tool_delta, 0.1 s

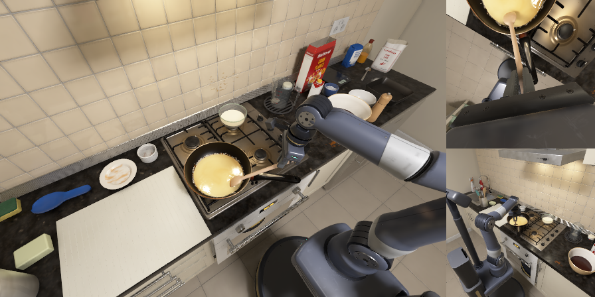R 188 546 382, -14 99 3, 19 0 98, 12. Base. Camera 792, -1 78 63, 100 1 0

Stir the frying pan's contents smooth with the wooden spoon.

R522477503501500500488 B500500500
